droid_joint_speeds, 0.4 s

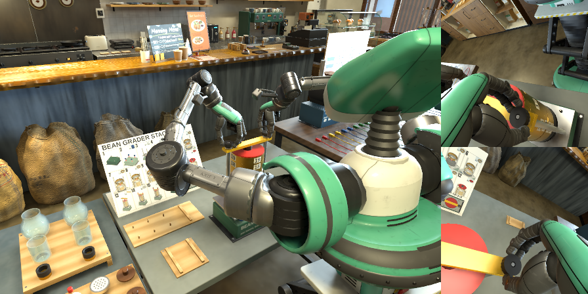R joints 126 26 -98 105 79 -84 86, 501 -3 364, -1 1 -100, 99 -11 -1, 27, tips 12 24 124, 24 66 125, 6 65 125, -9 41 57, -22 41 52. L joints 94 43 -63 83 122 -105 -71, 470 157 365, 2 0 -100, 53 85 1, 27, tips 17 -24 125, 24 -66 125, 6 -66 125, -9 -40 58, -22 -40 52. Torso joints 235. Base. Camera -316 529 790, 82 -35 -45, -39 -92 1

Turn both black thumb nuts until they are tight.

[-0.36, 0.47, 0.28, -0.01, 0.43, 0.84, -2.22, 0.65, 0.000, -0.008, 0.001, 0.000, 0.007, 0.000, 0.000, 0.010, 0.001, 0.000, 0.000, 0.000, -0.001, -0.001, 0.002, -0.01, 0.63, -0.04, 0.84, -0.46, 1.04, 1.73, 0.67, 0.000, 0.006, 0.000, 0.001, -0.007, 0.000, 0.000, -0.006, 0.000, 0.000, 0.000, 0.000, 0.000, 0.000, 0.000, 0.003, 0.000, 0.000, 0.000]
